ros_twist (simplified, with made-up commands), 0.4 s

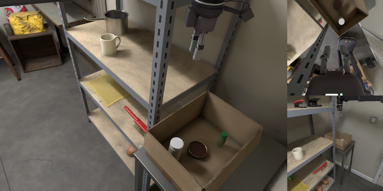R 756 392 461, -1 0 -100, 15 -99 0, 26. Camera 658 -51 711, -5 72 -69, 99 10 4

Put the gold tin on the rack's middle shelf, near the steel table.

twist: {linear: {x: 0.182, y: 0.054, z: -0.001}, angular: {x: 0.00, y: 0.00, z: 0.05}}
gripper: {position: 0.026}
